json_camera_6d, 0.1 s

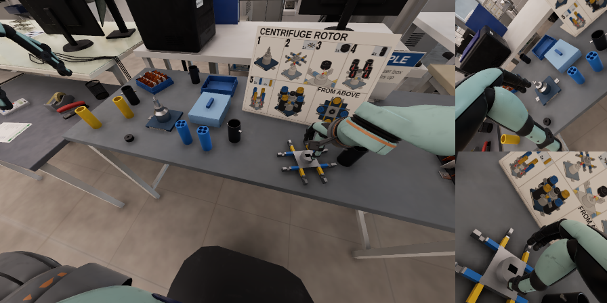R 246 -14 449, 5 59 81, 9 -81 59, 57, tips 12 5 104, 18 74 106, 3 74 105. L -308 -108 245, 6 59 80, -26 78 -56, 81, tips 13 10 103, 18 -89 104, 3 -90 105. Base. Camera 440, -5 -59 -80
{"right": {"position": [0.246, -0.014, 0.449], "rotation": [-0.995, -0.041, 0.095, 0.089, -0.806, 0.585], "gripper": 0.057, "thumb": [0.012, 0.005, 0.104], "index": [0.018, 0.074, 0.106], "middle": [0.003, 0.074, 0.105]}, "left": {"position": [-0.308, -0.108, 0.245], "rotation": [0.963, 0.180, -0.200, -0.263, 0.784, -0.563], "gripper": 0.081, "thumb": [0.013, 0.010, 0.103], "index": [0.018, -0.089, 0.104], "middle": [0.003, -0.090, 0.105]}, "base": [0.000, 0.000, 0.000]}

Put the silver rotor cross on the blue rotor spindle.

{"right": {"position": [0.253, -0.005, 0.455], "rotation": [-0.994, -0.039, 0.098, 0.090, -0.803, 0.589], "gripper": 0.057, "thumb": [0.012, 0.004, 0.104], "index": [0.018, 0.074, 0.106], "middle": [0.003, 0.075, 0.105]}, "left": {"position": [-0.308, -0.108, 0.245], "rotation": [0.963, 0.180, -0.199, -0.262, 0.784, -0.562], "gripper": 0.081, "thumb": [0.013, 0.010, 0.103], "index": [0.018, -0.089, 0.104], "middle": [0.003, -0.090, 0.105]}, "base": [0.000, 0.000, 0.000]}
